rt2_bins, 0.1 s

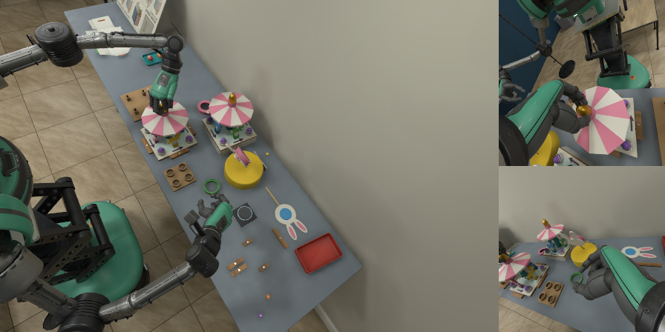R 519 -290 189, -2 79 -61, 100 2 -1, 12, tips 15 27 124, 15 66 125, 6 44 74, -10 40 66, -21 39 60. L 547 99 188, 0 1 -100, 82 58 0, 20, tips 15 -30 124, 23 -64 124, 7 -66 125, -10 -40 65, -21 -39 59. Base. Camera 374 -568 950, 36 36 -86, 84 -53 13

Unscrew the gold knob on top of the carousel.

0 128 128 128 128 128 128 223 128 128 128 128 128 128 128 128 128 128 128 128 128 128 128 128 128 128 128 127 167 244 128 127 128 128 128 128 128 129 128 128 128 127 128 128 127 128 128 128
